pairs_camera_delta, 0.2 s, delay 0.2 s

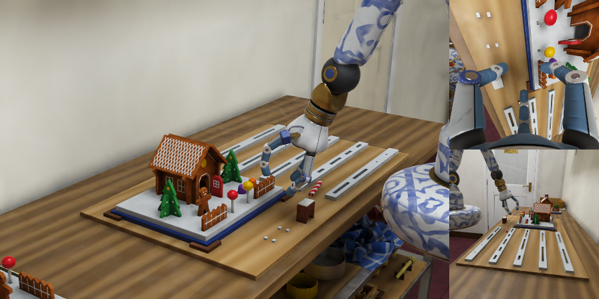R 126 60 1351, -39 82 43, -28 -55 79, 62, tips 0 -39 147, 34 20 147, -34 19 147. Camera 1397, 1 -94 -34

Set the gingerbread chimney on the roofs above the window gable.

position x=+33 y=+18 z=-2 rotation rx=-10.1 ry=-1.8 rz=-13.1 grip=+1 index index_x=+0 index_y=+0 index_z=+0 middle middle_x=+0 middle_y=+0 middle_z=+0
